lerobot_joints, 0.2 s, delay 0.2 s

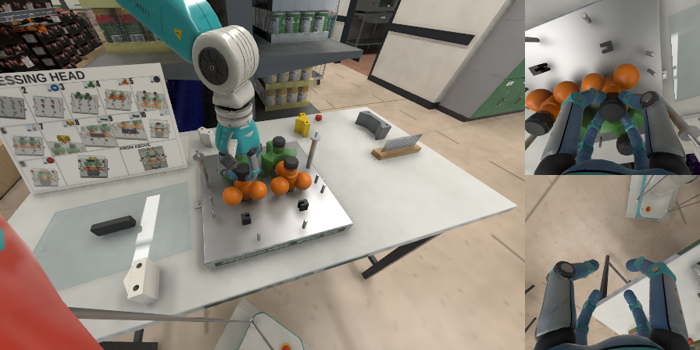R joints 41 70 -54 115 74 -83 1, 381 -340 1014, -1 1 -100, 63 78 0, 54, tips 0 -34 123, 34 0 123, 0 34 123, -34 0 123. L joints 75 51 -105 112 -110 56 -114, 364 219 941, 1 0 -100, -96 28 -1, 28, tips 0 21 123, 20 0 123, 0 -21 123, -21 0 123. Torso joints 622. Base. Head 30 46. Camera 146 41 1217, 60 35 -72, 50 -87 0
{"right_j1.pos": 40.8, "right_j2.pos": 69.7, "right_j3.pos": -53.5, "right_j4.pos": 115.1, "right_j5.pos": 73.6, "right_j6.pos": -82.6, "right_j7.pos": 0.5, "right_grip.pos": 43, "right_thumb_x.pos": 0.0, "right_thumb_y.pos": -33.7, "right_thumb_z.pos": 122.8, "right_index_x.pos": 33.7, "right_index_y.pos": 0.0, "right_index_z.pos": 122.8, "right_middle_x.pos": 0.0, "right_middle_y.pos": 33.6, "right_middle_z.pos": 123.0, "right_ring_x.pos": -33.6, "right_ring_y.pos": 0.0, "right_ring_z.pos": 123.2, "left_j1.pos": 74.7, "left_j2.pos": 51.4, "left_j3.pos": -105.3, "left_j4.pos": 112.5, "left_j5.pos": -110.0, "left_j6.pos": 56.4, "left_j7.pos": -113.7, "left_grip.pos": 22, "left_thumb_x.pos": 0.0, "left_thumb_y.pos": 20.6, "left_thumb_z.pos": 123.4, "left_index_x.pos": 20.5, "left_index_y.pos": 0.0, "left_index_z.pos": 123.1, "left_middle_x.pos": 0.0, "left_middle_y.pos": -21.1, "left_middle_z.pos": 123.3, "left_ring_x.pos": -21.5, "left_ring_y.pos": 0.0, "left_ring_z.pos": 123.1, "t1.pos": 621.7, "forward.pos": 0.0, "left.pos": 0.0, "turn_left.pos": 0.0, "pan.pos": 29.9, "tilt.pos": 45.9}

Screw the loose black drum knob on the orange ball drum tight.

{"right_j1.pos": 41.8, "right_j2.pos": 70.3, "right_j3.pos": -54.8, "right_j4.pos": 115.2, "right_j5.pos": 74.2, "right_j6.pos": -81.9, "right_j7.pos": 0.7, "right_grip.pos": 42, "right_thumb_x.pos": 0.0, "right_thumb_y.pos": -33.1, "right_thumb_z.pos": 122.8, "right_index_x.pos": 33.2, "right_index_y.pos": 0.0, "right_index_z.pos": 122.6, "right_middle_x.pos": 0.0, "right_middle_y.pos": 33.3, "right_middle_z.pos": 123.0, "right_ring_x.pos": -33.3, "right_ring_y.pos": 0.0, "right_ring_z.pos": 123.2, "left_j1.pos": 78.3, "left_j2.pos": 50.5, "left_j3.pos": -109.5, "left_j4.pos": 112.5, "left_j5.pos": -108.6, "left_j6.pos": 53.2, "left_j7.pos": -135.5, "left_grip.pos": 11, "left_thumb_x.pos": 0.0, "left_thumb_y.pos": 6.6, "left_thumb_z.pos": 116.6, "left_index_x.pos": 2.1, "left_index_y.pos": 0.0, "left_index_z.pos": 114.2, "left_middle_x.pos": 1.0, "left_middle_y.pos": -1.1, "left_middle_z.pos": 113.8, "left_ring_x.pos": -4.4, "left_ring_y.pos": 0.0, "left_ring_z.pos": 115.2, "t1.pos": 620.3, "forward.pos": 0.0, "left.pos": 0.0, "turn_left.pos": 0.0, "pan.pos": 29.8, "tilt.pos": 45.9}
